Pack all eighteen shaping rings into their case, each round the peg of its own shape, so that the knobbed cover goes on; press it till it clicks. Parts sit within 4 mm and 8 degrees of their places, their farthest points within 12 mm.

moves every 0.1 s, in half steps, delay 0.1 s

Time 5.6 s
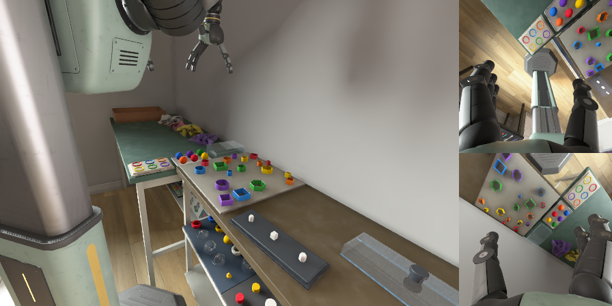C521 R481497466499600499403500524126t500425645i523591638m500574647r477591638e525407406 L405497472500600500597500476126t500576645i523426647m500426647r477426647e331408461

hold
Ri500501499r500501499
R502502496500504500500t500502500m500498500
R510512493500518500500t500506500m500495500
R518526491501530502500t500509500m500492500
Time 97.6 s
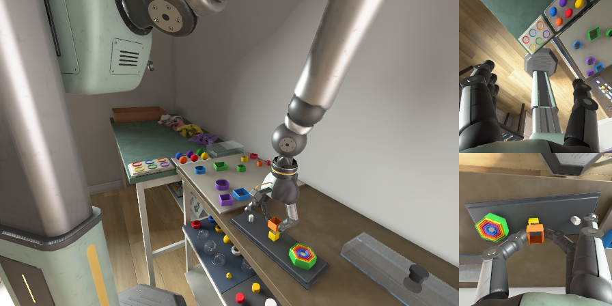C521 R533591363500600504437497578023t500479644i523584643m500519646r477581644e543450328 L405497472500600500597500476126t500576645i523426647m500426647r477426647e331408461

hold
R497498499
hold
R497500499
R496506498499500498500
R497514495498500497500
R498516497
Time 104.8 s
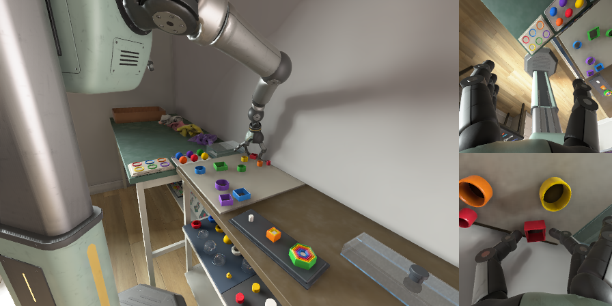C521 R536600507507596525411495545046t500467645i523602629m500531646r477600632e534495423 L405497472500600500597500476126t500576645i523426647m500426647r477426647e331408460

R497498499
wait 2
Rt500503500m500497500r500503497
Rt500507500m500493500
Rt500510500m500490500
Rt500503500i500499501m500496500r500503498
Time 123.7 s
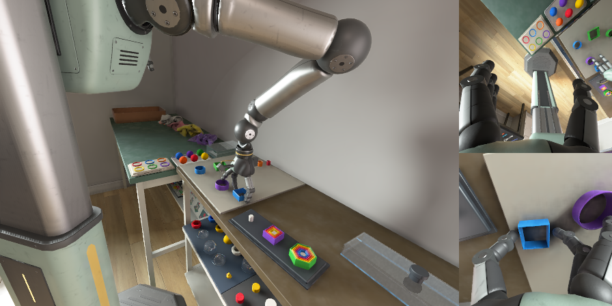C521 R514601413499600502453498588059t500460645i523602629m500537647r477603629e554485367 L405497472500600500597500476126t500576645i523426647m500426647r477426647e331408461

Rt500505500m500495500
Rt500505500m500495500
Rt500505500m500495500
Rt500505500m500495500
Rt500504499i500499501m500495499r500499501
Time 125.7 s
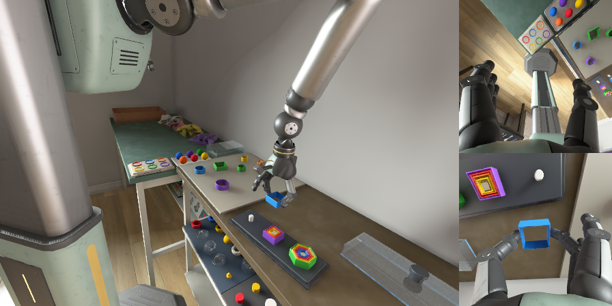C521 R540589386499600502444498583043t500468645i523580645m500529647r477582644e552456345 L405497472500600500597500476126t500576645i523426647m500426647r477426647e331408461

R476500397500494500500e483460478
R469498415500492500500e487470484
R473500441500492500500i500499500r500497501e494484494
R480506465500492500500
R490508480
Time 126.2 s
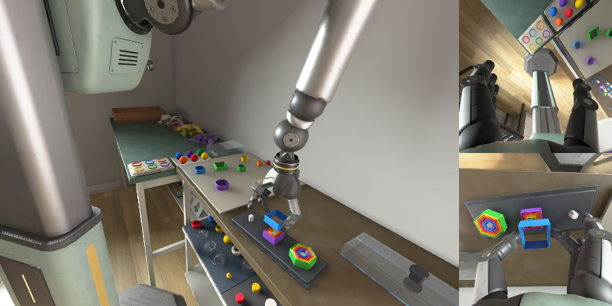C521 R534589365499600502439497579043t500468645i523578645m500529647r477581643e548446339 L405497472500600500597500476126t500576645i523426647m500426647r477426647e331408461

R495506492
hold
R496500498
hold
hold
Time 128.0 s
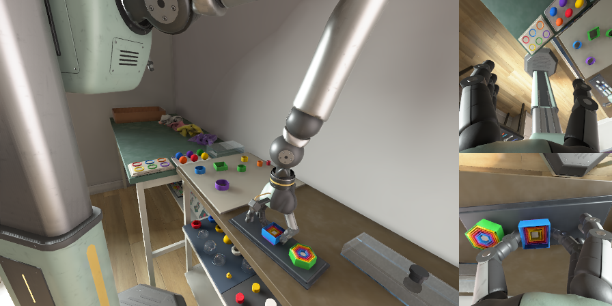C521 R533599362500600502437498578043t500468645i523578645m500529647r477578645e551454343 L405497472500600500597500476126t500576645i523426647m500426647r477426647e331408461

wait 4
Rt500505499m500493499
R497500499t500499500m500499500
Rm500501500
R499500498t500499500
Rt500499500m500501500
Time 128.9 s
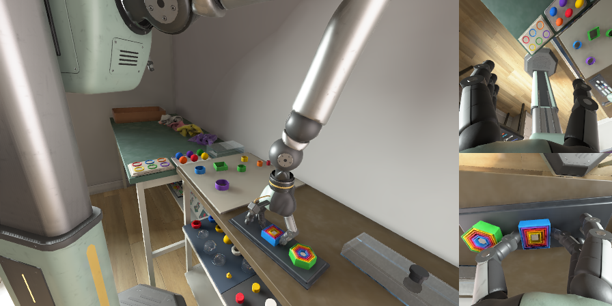C521 R533600362500600502437498578046t500468645i523578645m500531647r477578645e551456343 L405497472500600500597500476126t500576645i523426647m500426647r477426647e331408461

R499496498t500498500
R499482498t500494500i500502499m500505500r500502499
R499466503t500490500i500512494m500509500r500512494
R504458521500502500500t500490500i500517491m500510500r500517491
R511460543500506500500t500494500i500514492r500516490
R518468572500508500500t500497500i500513491m500503500r500512492
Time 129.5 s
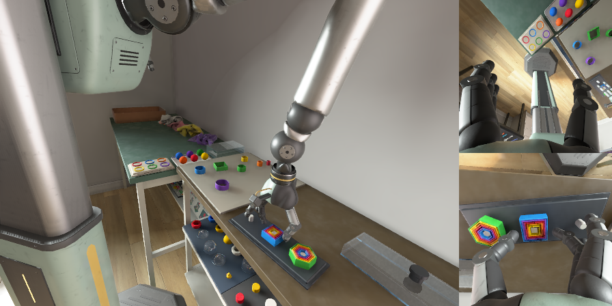C521 R534594364500600502438498578061t500460645i523587640m500538647r477588640e550451341 L405497472500600500597500476126t500576645i523426647m500426647r477426647e331408461

R521478591500508500500i500509492r500507494
R518488601500506500500i500507494r500508493
R514492603500506500500i500503497
R507494603500508500500i500504496r500504496
R503496603500508500500i500504496r500504496
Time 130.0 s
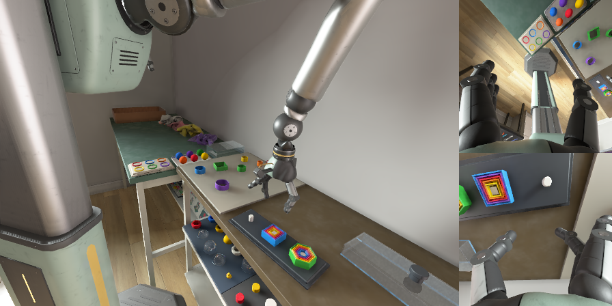C521 R539589388500600502443498582066t500457645i523599633m500541647r477599632e552456345 L405497472500600500597500476126t500576645i523426647m500426647r477426647e331408461

R494496601500506500500
R487498601500506500500r500502498
R478498602500508500500
R473498601500508500500
R465498599500506500500
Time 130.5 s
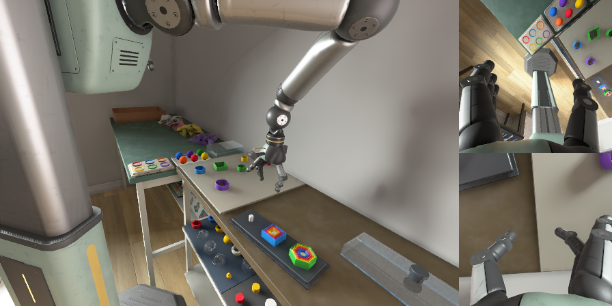C521 R537589416499600502449498586066t500457645i523599633m500541647r477598633e556472358 L405497472500600500597500476126t500576645i523426647m500426647r477426647e331408461

R457498595500506500500i500504496r500503498e495556584
R449498590502508499500
R444496589502508499500r500504496
R436498582500506500500r500503497
R431498578500506500500i500504496
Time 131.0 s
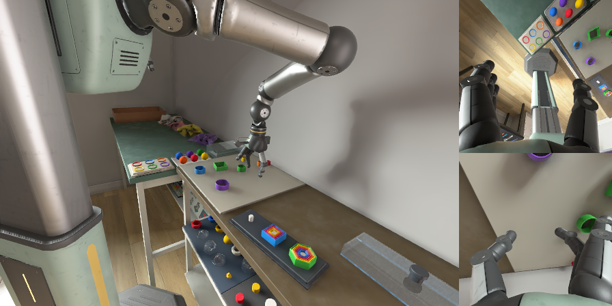C521 R526589442499600502455498589066t500457645i523598633m500541647r477600631e554487380 L405497472500600500597500476126t500576645i523426647m500426647r477426647e331408460

R425500575500508500500e467532593
R422500570500508500500e466512598
R417500566500506500500e462496603
R418502561500506500500i500504496e458496597
R424504552500506500500e459500579
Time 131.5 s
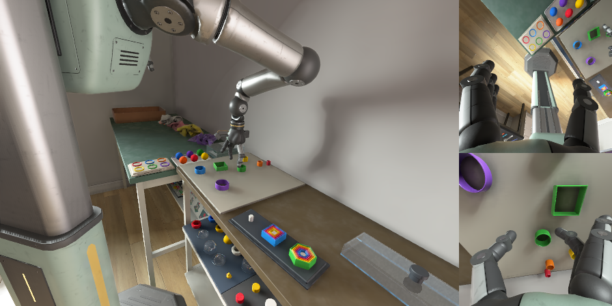C521 R509589461499600501460498592066t500457645i523598633m500541647r477602629e545493405 L405497472500600500597500476126t500576645i523426647m500426647r477426647e331408461

R439508538500506500500e464498562
R458512523502508499500e472500542
R478516510502508499500i500504496
R491510501
R497504499
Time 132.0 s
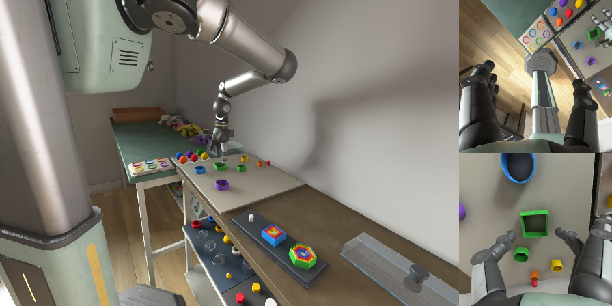C521 R492593472500600502467499594066t500457645i523598633m500541647r477602629e537494420 L404497472500600500597500476126t500576645i523426647m500426647r477426647e331407461

hold
Ri500504496
hold
hold
R501516497
R501532497i500504497
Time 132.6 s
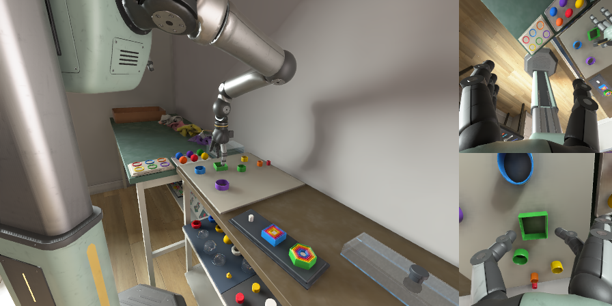C521 R492593472500600502467498594066t500457645i523597634m500541647r477602629e536494420 L404497472500600500597500476126t500576645i523426647m500426647r477426647e331408461

R501536497498498501500
R501528497
R501516497i500504496
hold
R497498499i500504497
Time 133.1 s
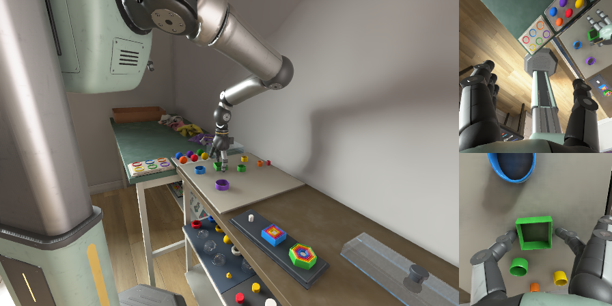C521 R493601472499600501466499594066t500457645i523600632m500541647r477602629e535498420 L405497472500600500597500476126t500576645i523426647m500426647r477426647e331408461

Ri500503498
Ri500504497
Ri500501499
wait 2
Rt500503500m500497500
Rt500505500m500495500
hold
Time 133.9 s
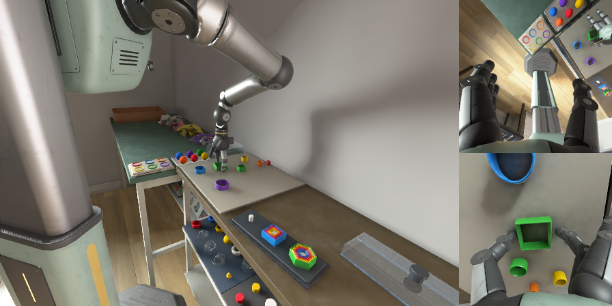C521 R493601472499600501466499594064t500458645i523602629m500540647r477602629e535498420 L405497472500600500597500476126t500576645i523426647m500426647r477426647e331408461

Rt500505500m500495500
Rt500505500m500495500
Rt500505500m500495500
Rt500502500
Rt500504499i500498502m500492498r500498502
Rt500508498i500494505m500487497r500494505
Rt500509498m500487497
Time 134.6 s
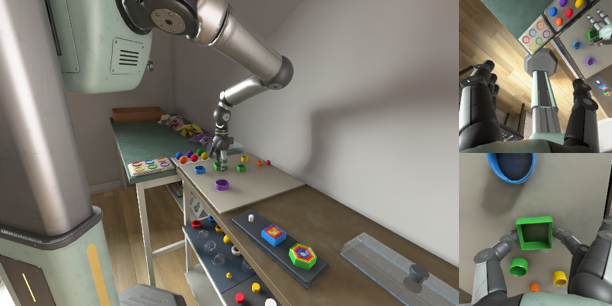C521 R493601472499600501466499594052t500464645i523602630m500533647r477602630e535498420 L405497472500600500597500476126t500576645i523426647m500426647r477426647e331408461

R499488498t500510498i500494505m500487497r500494505
R499472498t500509499i500494505r500494505
R509460492i500494505r500493505
R527456480500496500500i500494504r500493505
R552460466500494500500i500496503r500493504
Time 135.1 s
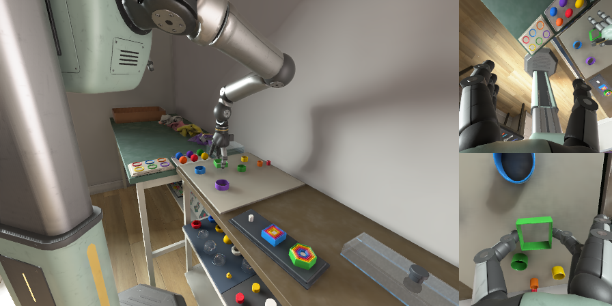C521 R493596472499600501466499594050t500465645i523593637m500532646r477593637e536496419 L404497472500600500597500476126t500576645i523426647m500426647r477426647e331407461

R572472453500494500500i500497502r500494504
R583482441500492500500i500496502r500495503e548468428
R583488434500492500500i500499501r500495503e545468423
R580492432500494500500i500498501r500498501e539472420
R576496426499494498500i500497502r500498501e532476417
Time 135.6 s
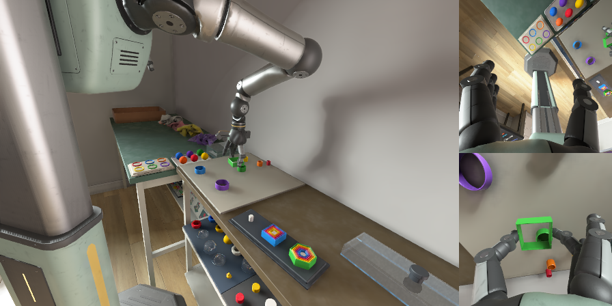C521 R510590461499600501461498592050t500465645i523587641m500532646r477585642e548487402 L405497472500600500597500476126t500576645i523426647m500426647r477426647e331408460

R569498422500494500500i500498501e526472416
R562498416500492500500
R558498412500492500500
R551500407499494498500i500498501r500499500
R543498405499494498500
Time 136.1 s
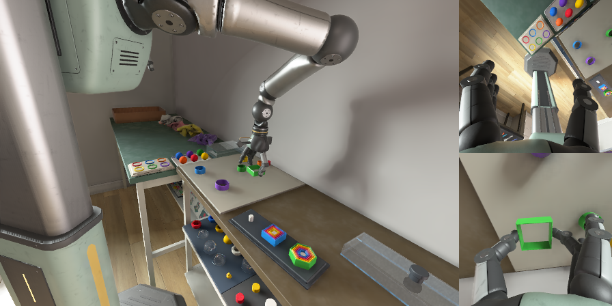C521 R531589437498600501454498589050t500465645i523586642m500532646r477583643e555480378 L405497472500600500597500476126t500576645i523426647m500426647r477426647e331408461

R535498403500492500500r500498501
R527498399500492500500i500498501r500497501
R521498396500494500500
R511498395500494500500
R504498392500494500500
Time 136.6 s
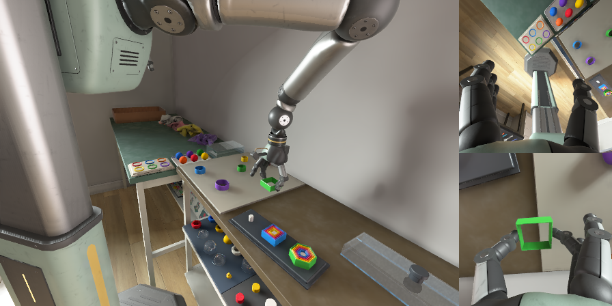C521 R540589411499600501449498586050t500465645i523583643m500532646r477579645e555469355 L405497472500600500597500476126t500576645i523426647m500426647r477426647e331408461

R495498393500494500500i500498501r500499500
R489498395500492500500e476460437
R483498394500492500500
R477500395500494500500
R476500404500494500500
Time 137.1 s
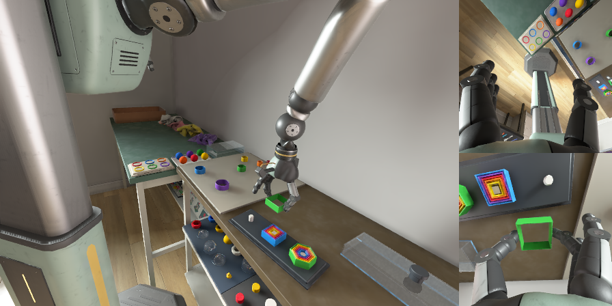C521 R539589382498600501443498582050t500465645i523581644m500532646r477577645e549457336 L405497472500600500597500476126t500576645i523426647m500426647r477426647e331408461

R476498420500492500500
R481500441500492500500e485480477
R487506465500494500500
R492508484500496500500
R495504492
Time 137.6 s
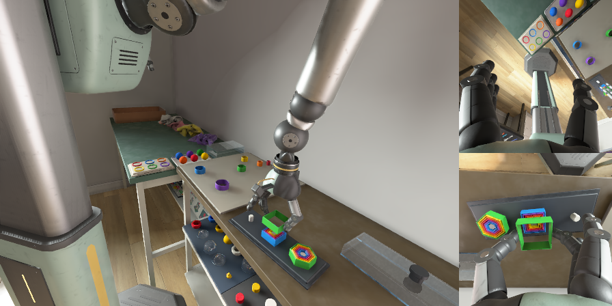C521 R534590364498600501438498579050t500465645i523581644m500532646r477577645e544450329 L405497472500600500597500476126t500576645i523426647m500426647r477426647e331408461

R497500495
hold
hold
hold
R497500499
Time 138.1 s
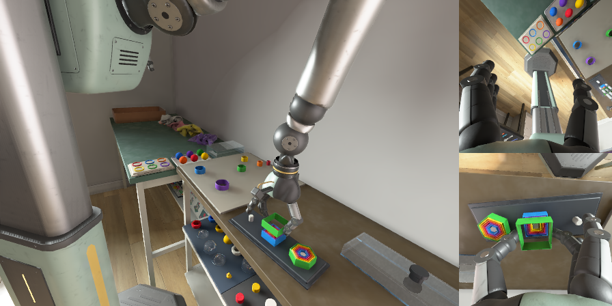C521 R533591362498600501437498578050t500465645i523581644m500532646r477577645e544450330 L405497472500600500597500476126t500576645i523426647m500426647r477426647e331408461

hold
hold
hold
R497508499499498498500
R494516499498498497500
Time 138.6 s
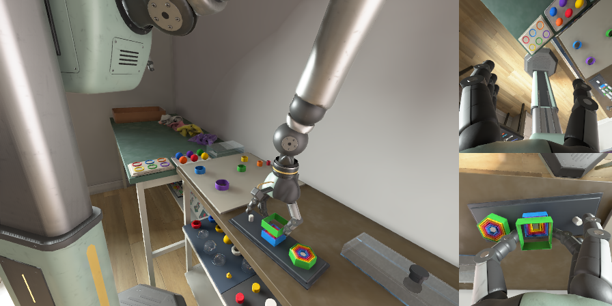C521 R533591362498600501437498578050t500465645i523581644m500532646r477577645e545450330 L405497472500600500597500476126t500576645i523426647m500426647r477426647e331408461

R494518499
R497516499
R499518498
R500520500
R500520500
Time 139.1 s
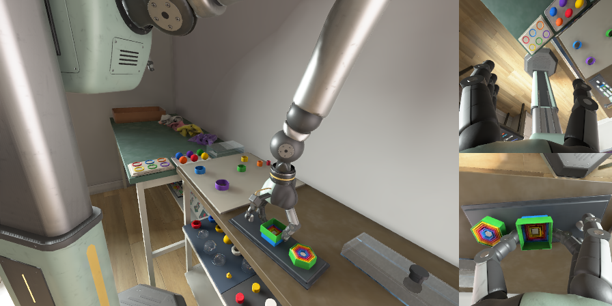C521 R533596362500600500437500577050t500465645i523581644m500532646r477577645e547455334 L405497472500600500597500476126t500576645i523426647m500426647r477426647e331408461

R499518498
R499512498
hold
hold
hold
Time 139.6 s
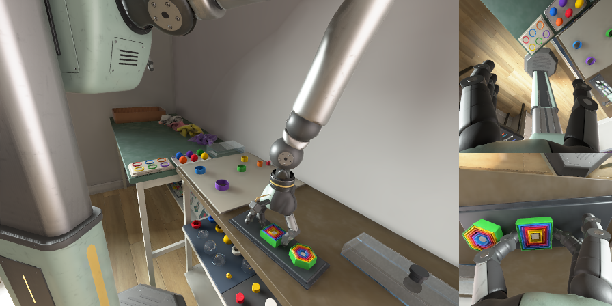C521 R533600363500600500437500577050t500465645i523581644m500532646r477577645e549458337 L405497472500600500597500476126t500576645i523426647m500426647r477426647e331408461

hold
Rt500507499m500490499
Rt500502500m500497500
R499498498t500499500m500501500
hold
Rt500499500
R497496499t500499500m500501500
R497482499t500497500i500501499m500503500r500502499
R498466501502500499500t500493500i500508495m500506500r500509496
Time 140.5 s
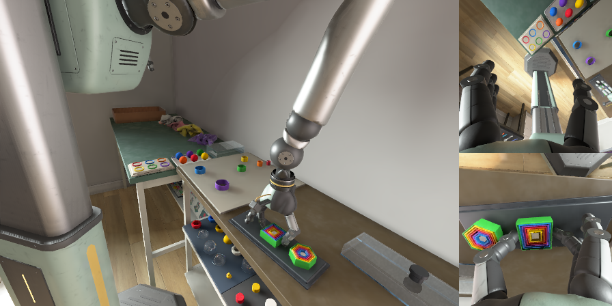C521 R533600363500600500437500577053t500463645i523581644m500534646r477577645e549458336 L405497472500600500597500476126t500576645i523426647m500426647r477426647e331408461

R505458518t500494500i500513492r500516491
R515462541503500498500t500496500i500513491
R523470568503502498500i500513491r500513492e500508500
R529480589503502498500i500510492r500509494e511524517
R532490596502502496500r500508494e519532528
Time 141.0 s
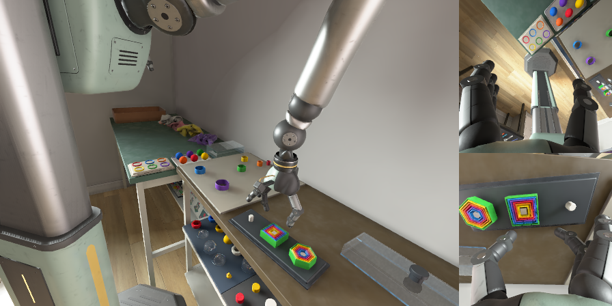C521 R537590374501600502437499578064t500458645i523598633m500540646r477596635e547453333 L404497472500600500597500476126t500576645i523426647m500426647r477426647e331408461

R530494597504500495500i500502498r500504496
R527496600505500497500r500504496
R523496597503502498500i500502498
R518498598503502498500i500503498
R518498598504500495500
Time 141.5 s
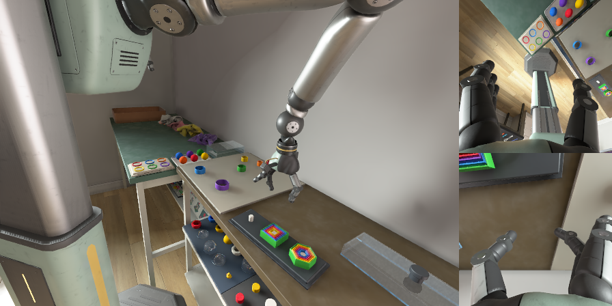C521 R545590401503600505438498578065t500458645i523598633m500540646r477599632e552463344 L405497472500600500597500476126t500576645i523426647m500426647r477426647e331408461

R518498601504500495500i500504496
R515498600503502498500i500503497
R512498599503502498500
R509498599504500495500
R508498600504500495500
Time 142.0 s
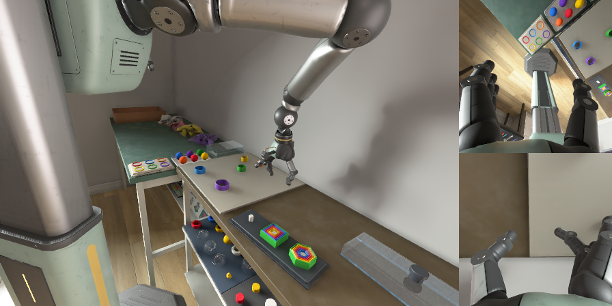C521 R551590429506599509438497579065t500458645i523602629m500540646r477599632e556473361 L405497472500600500597500476126t500576645i523426647m500426647r477426647e331408461

R506496601505502497500e497528580
R504498598503502498500e494522583
R503498600503500498500e489522586
R499498601504500495500
R498498599504502495500
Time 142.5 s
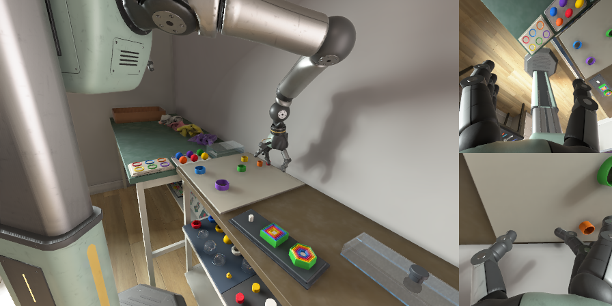C521 R553590457509599512439496579065t500458645i523602629m500540646r477599632e555480383 L405497472500600500597500476126t500576645i523426647m500426647r477426647e331408461

R495500599
R494502597503500498500
R492506586505500497500
R493508569504502495500
R494510542504502495500
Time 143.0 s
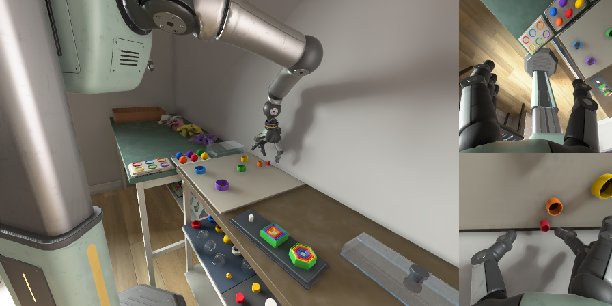C521 R552591482512598514440496580065t500458645i523602629m500540646r477599632e548487404 L405497472500600500597500476126t500576645i523426647m500426647r477426647e331408461

R495514522505500497500
R497510507
R497502499502500499500
hold
hold
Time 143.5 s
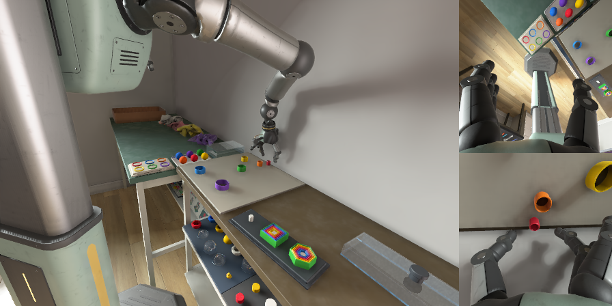C521 R552594487514598516440495580065t500458645i523602629m500540646r477599632e544489410 L405497472500600500597500476126t500576645i523426647m500426647r477426647e331407460

R497498499
hold
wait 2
R499500498502498499500t500503500m500496500
R500502500t500507500m500493500
R499504498501496497500t500510500m500490500
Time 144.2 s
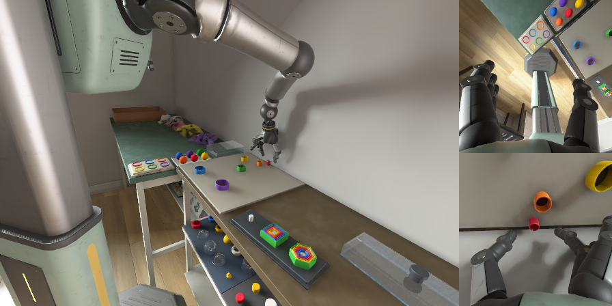C521 R552594488514598517439495579064t500458645i523602629m500540646r477599632e545489409 L405497472500600500597500476126t500576645i523426647m500426647r477426647e331408461

R499504498501494497500t500512500m500489500
R500502500t500511500m500490500
R500502500502496499500t500503499i500499501m500495499r500503497
R500502500503496498500t500501500i500501500m500500501r500504497
R502502499503496498500t500503500m500498501
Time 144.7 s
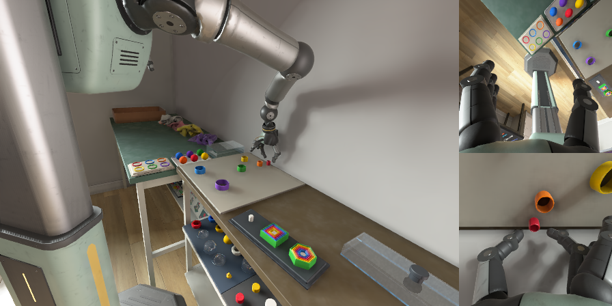C521 R552596488514597518436495577038t500471645i523602629m500526646r477599633e544490409 L405497472500600500597500476126t500576645i523426647m500426647r477426647e331408461

R500502500502496499500t500502500i500499500m500498500
R498504501501496497500t500506499i500497502m500491498r500499500
R498504501501496497500t500502500i500501499m500498500r500501499
R499504498502496499500t500502500i500503497m500497500r500501499e499498506
R499510498502498499500i500503498m500503501
